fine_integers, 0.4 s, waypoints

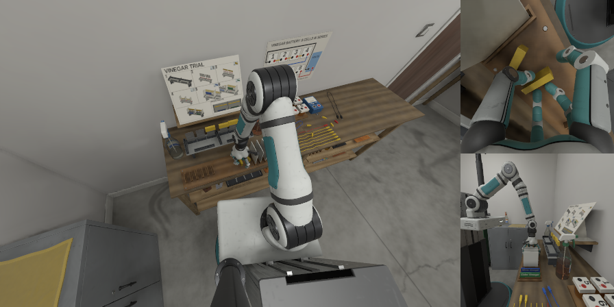R 488 74 31, 1 -5 -100, -24 97 -5, 28, tips 0 -20 146, 58 -19 147, 13 18 147, -13 18 147, -58 -19 147. Base. Head -5 58. Camera 11 182 892, 52 -5 -85, -9 -100 0
48839,7446,3074,-3866,31142,-757,2754,0,-2000,14640,5843,-1892,14655,1345,1824,14693,-1330,1833,14692,-5807,-1862,14668,0,0,0,-881,10159

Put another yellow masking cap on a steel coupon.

48837,7436,3094,-3863,31142,-756,2022,0,-1436,14645,5882,-1909,14705,1145,1624,14693,-1130,1633,14692,-5834,-1865,14718,0,-1,0,-874,10157
